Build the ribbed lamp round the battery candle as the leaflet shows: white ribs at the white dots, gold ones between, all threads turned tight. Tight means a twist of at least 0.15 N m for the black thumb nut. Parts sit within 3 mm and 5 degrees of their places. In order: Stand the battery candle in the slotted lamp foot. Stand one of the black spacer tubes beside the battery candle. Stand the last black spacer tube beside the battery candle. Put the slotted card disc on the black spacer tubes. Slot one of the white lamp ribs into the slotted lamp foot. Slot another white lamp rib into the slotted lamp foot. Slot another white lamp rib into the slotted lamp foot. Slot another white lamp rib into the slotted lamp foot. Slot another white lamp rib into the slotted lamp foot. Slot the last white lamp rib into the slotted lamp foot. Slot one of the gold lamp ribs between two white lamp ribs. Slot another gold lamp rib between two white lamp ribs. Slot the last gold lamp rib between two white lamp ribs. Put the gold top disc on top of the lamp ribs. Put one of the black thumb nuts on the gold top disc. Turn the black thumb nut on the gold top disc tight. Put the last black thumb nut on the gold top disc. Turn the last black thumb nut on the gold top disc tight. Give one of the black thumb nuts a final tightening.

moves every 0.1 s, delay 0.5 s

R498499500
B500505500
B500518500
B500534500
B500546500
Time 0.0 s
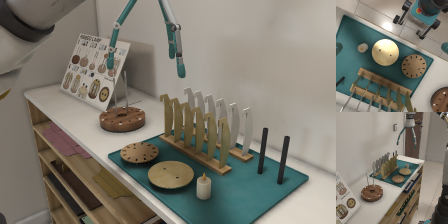C523 R492541409500600500441500581175t500404700i583548700m417548700e507477322

B500550500
B500546500
B500534500
B500517500
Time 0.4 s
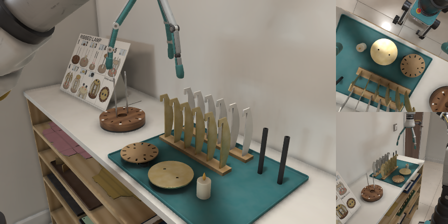C523 R489541412499600501442499581175t500404700i583548700m417548700e502476329

hold
hold
R505500492
hold
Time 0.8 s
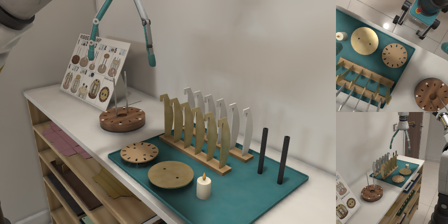C523 R474541433500600499441501581175t500404700i583548700m417548700e491476345

hold
R495498505 B500500500
hold
R501498498500501499500
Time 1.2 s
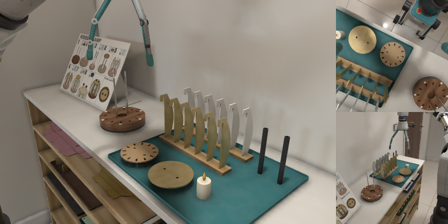C523 R476541430499600500442499581175t500404700i583548700m417548700e491478342

R505497494500502499500
R509495491500504498500e495498486
R513494486500505497500e492495482
R518492481500507496500e489494476
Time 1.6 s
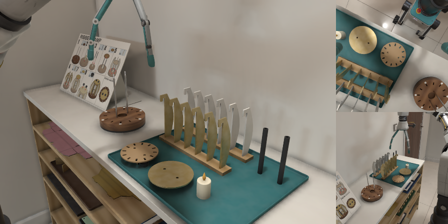C523 R476541431500600500441500581175t500404700i583548700m417548700e491477344

R521490476500508496500e488495472
R524489472500510496500e485494469
R527488468500511496500e483495465
R528487463501512496500e481497462
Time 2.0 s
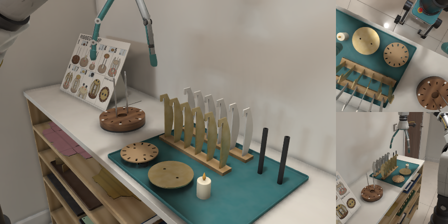C523 R479540428501600500445501583175t500404700i583548700m417548700e489476341

R528487459502513496500e479500458
R527488455502513496500e478503456
R526490453503514497500e477507456
R524491451503514498500e476511455
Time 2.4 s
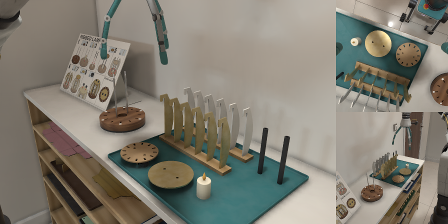C523 R488537419506600500454503589175t500404700i583548700m417548700e484473331

R521494451504513500500e477515456
R518497452505512500500e478519457
R515501454505512501500e480524459
R512505457506511502500e482528462
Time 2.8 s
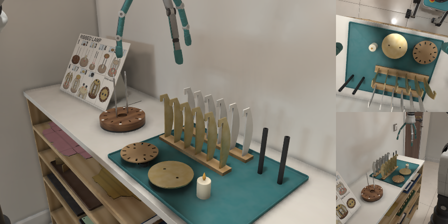C523 R498533404510600502468501595175t500404700i583548700m417548700e477473316

R510508461506509503500e484531465
R508510466507508504500e487533469
R505513471506506504500e490534473
R503515477506505504500e493535477
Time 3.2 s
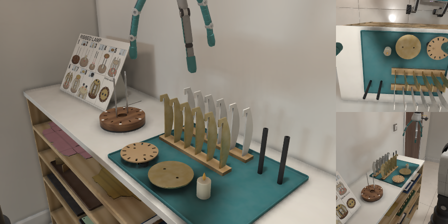C523 R506532388510599507483495598175t500404700i583548700m417548700e469479301

R502516483506503504500e496535481
R501516488506502504500e498533485
R501515492505501504500e501531489
R500514496505500504500e502529492
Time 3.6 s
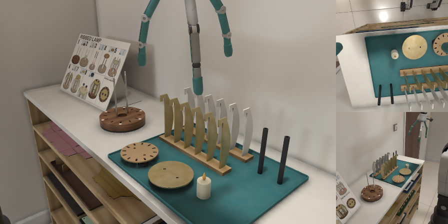C523 R509536376506599514494486599175t500404700i583548700m417548700e464489290

R499513499504500504500e503526494
R499511501504499503500e504524496
R499509502503499503500e504521497
R499507503502499502500e505518499
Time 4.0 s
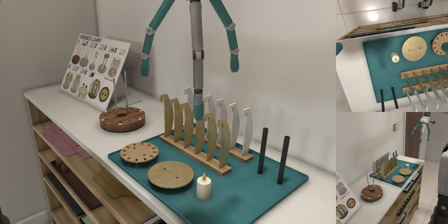C523 R510542371502598522497478598175t500404700i583548700m417548700e463500285

R499505503e503512499
R498502502501500501500e501508499
R498500502e500505499
Re499502499
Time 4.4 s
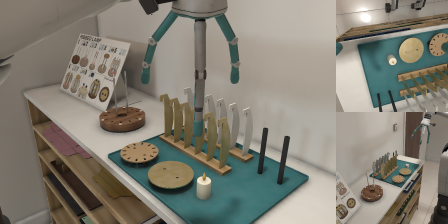C523 R510546371497596527498473596175t500404700i583548700m417548700e464508283

hold
hold
hold
hold
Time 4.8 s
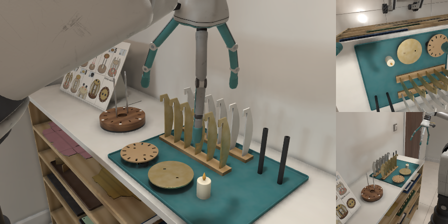C523 R509548371496596528498472596175t500404700i583548700m417548700e465511283

hold
R499497502
R498496502
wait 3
R499498502
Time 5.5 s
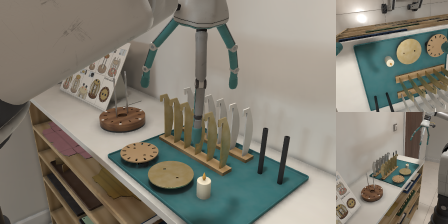C523 R510548371496596528498472596175t500404700i583548700m417548700e465511283

hold
R499500503500499500500
R499502503501499501500e502507500
R498503505502498501500e503511500
R498505506502498501500e504515500
R498506508502498502500e505514501
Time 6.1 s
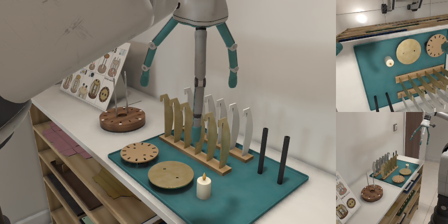C523 R509547371496596528498472596175t500404700i583548700m417548700e465511283

R497508510503497502500e506516502
R497509512503496503500
R497510515503495503500
R496510518503494503500
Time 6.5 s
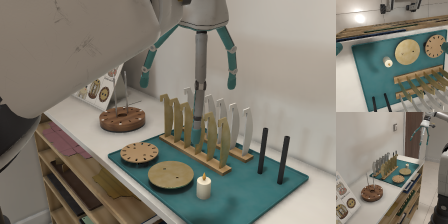C523 R509549372494595530496470595175t500404700i583548700m417548700e467515284

R495509522502493502500
R494509525502492502500
R493507528501491501500
R493506530501490501500e521512520
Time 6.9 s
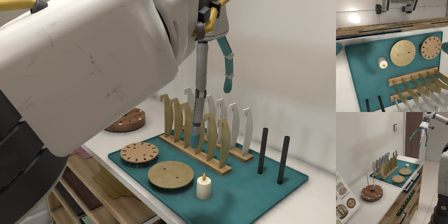C523 R508552376490594533493467594175t500404700i583548700m417548700e470521286

R491504532500489500500e517494516
R491502533499488499500e516485516
R489500534498488498500e518487520
R489499534497487497500e520489524
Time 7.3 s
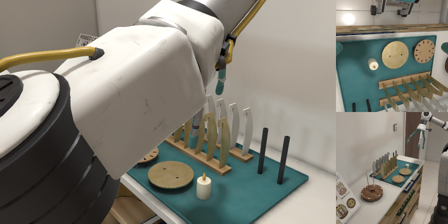C523 R506556384484593534486464592175t500404700i583548700m417548700e478530292

R490497531496488496500e520488526
R490495528495488495500e518485525
R491494525494489494500e517481526
R492493522493490493500
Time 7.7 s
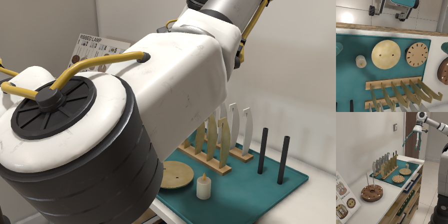C523 R504557394481593531473465590175t500404700i583548700m417548700e485528300

R493492519493491493500
R494492516492492493500
R496491513492493492500
R497491511493494492500
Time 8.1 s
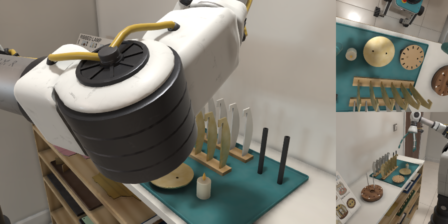C523 R501557404482596522459472587175t500404700i583548700m417548700e492523310

R497491508493495493500e496457505
R498491506494496494500e493454502
R499491504494497494500e492457500
R499492502495498494500e495473503
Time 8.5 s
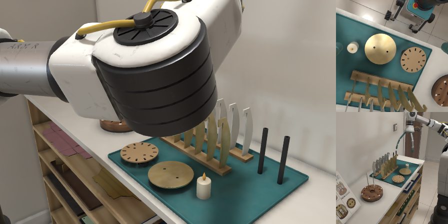C523 R500555409488599512449484584175t500404700i583548700m417548700e497519320

R500494502496498496500e498486503
R499495501497499497500e499493501
Re499496500
hold
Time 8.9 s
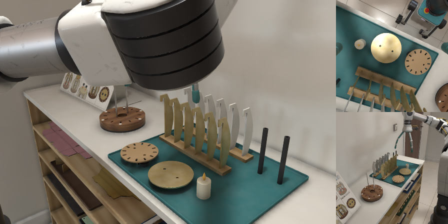C523 R500552411495600504443494582175t500404700i583548700m417548700e497507324

hold
hold
hold
hold
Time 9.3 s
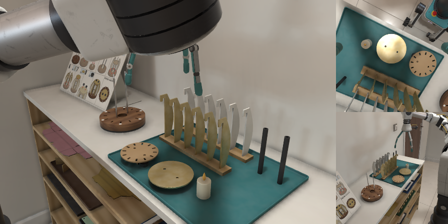C523 R501551411499600500442500581175t500404700i583548700m417548700e497502326

R498499500
R498499499
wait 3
R499493500t500504500i497498500m503498500
R501489498t500509500i492495500m508495500
R508491493t500512500i490494500m510494500
R516499486t500511500i490495500m510495500
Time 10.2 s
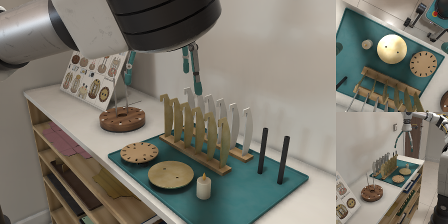C523 R500551411500600500442500581175t500404700i583548700m417548700e496502326

R526508479t500511500i490495500m510495500
R531516474t500511500i490495500m510495500
R531527474500500499500t500511500i491494500m509494500
R528537477t500511500i491494500m509494500
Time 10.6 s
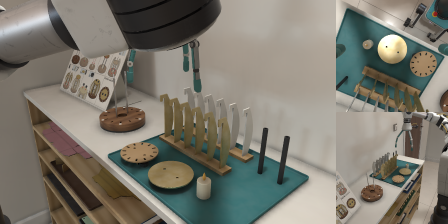C523 R501548410500600500442500581160t500413700i575543700m425543700e496501325

R522550481t500511500i491494500m509494500
R517559486t500511500i490495500m510495500e493522480
R511565490t500511500i490495500m510495500e494520484
R507566494t500511500i490494500m510494500
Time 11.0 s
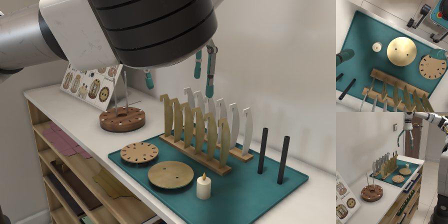C523 R512553402499600500442499581132t500428700i563536700m437536700e494506319

R503562496t500512500i490494500m510494500
R501554498t500512500i490494500m510494500
R500542499t500512500i490494500m510494500
R499529500t500511500i490494500m510494500
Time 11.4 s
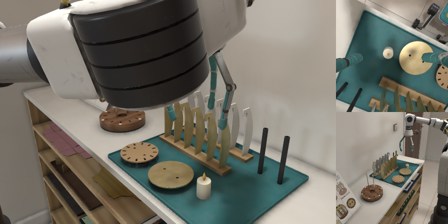C523 R519573397500600500442500581103t500443700i551529700m449529700e493514313

R499517500t500505500i495497500m505497500
Rt500504500i495497500m505497500
Rt500505499i495497499m505497499
Rt500511498i487493497m513493497
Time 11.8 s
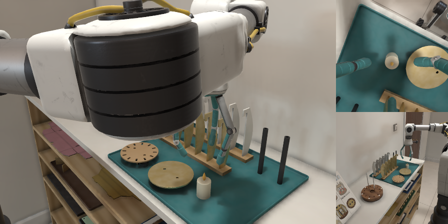C523 R520592395500600500442500581073t500458700i538522700m462522700e492519311

Rt500499500i499500500m501500500
Rt500496501i503502501m497502501
R498503501
R498513501
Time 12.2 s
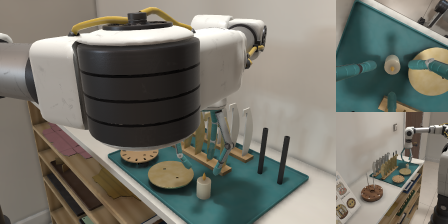C523 R520597395500600500442500581056t500466700i530517700m470517700e492521311

R498521501
R498526501
R499524501
R498521500
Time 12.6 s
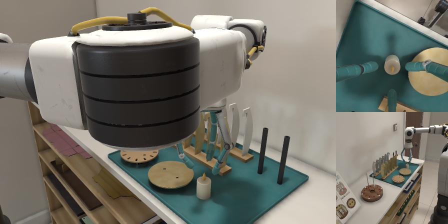C523 R520597395500600500442500581055t500466700i529517700m471517700e492521311

R499514500
hold
hold
hold
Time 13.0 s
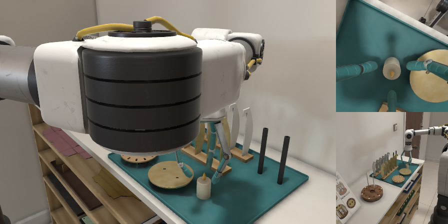C523 R520606396500600500442500581055t500466700i529517700m471517700e493523311

hold
Rt500506500i496497500m504497500
hold
Rt500506500i496497500m504497500
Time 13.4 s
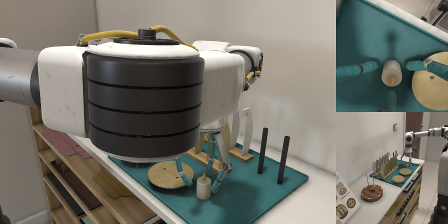C523 R520609396500600500442500581055t500466700i529517700m471517700e493524312

Rt500506500i495498500m505498500
Rt500506500i495498500m505498500
Rt500506500i495498500m505498500
Rt500506500i496497500m504497500
Rt500506500i496497500m504497500
Rt500501500i496497500m500499500
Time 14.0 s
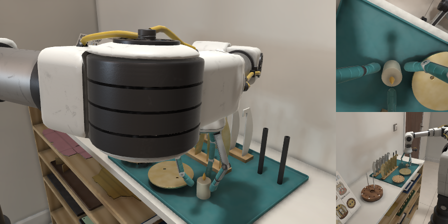C523 R520609396500600500442500581044t500473700i525514700m475514700e493524312

Rt500504498i495497498m505497498
Rt500510497i489493496m512493496
Rt500514495i486492494m517491494
R498494500t500510497i488493496m513492496
